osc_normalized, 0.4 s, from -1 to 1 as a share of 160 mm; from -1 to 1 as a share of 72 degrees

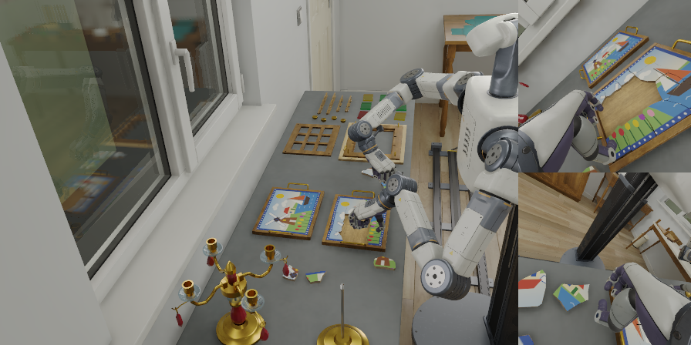R 337 -248 49, -1 -1 -100, -79 62 0, 9, tips 17 29 107, 18 63 108, 7 44 74, -10 41 66, -21 39 59. L 413 36 54, 0 -1 -100, -98 20 0, 41, tips 15 -9 116, 15 -85 117, 6 -43 74, -10 -40 66, -22 -39 60. Base. Camera 473 1370 1126, 17 -83 -53, -98 -15 -9

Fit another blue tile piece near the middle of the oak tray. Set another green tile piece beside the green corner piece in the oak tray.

[-0.085, -0.319, -0.013, 0.007, 0.004, 0.444, 0.18, -0.016, -0.056, 0.054, -0.003, 0.065, 0.051, 0.000, 0.000, 0.000, 0.000, 0.000, 0.000, 0.000, 0.000, 0.000, 0.435, 0.466, 0.004, 0.002, 0.001, -0.027, 0.15, 0.000, 0.000, 0.000, 0.000, 0.000, 0.000, 0.000, 0.000, 0.000, 0.000, 0.000, 0.000, 0.000, 0.000, 0.000, 0.000, 0.000, 0.000]
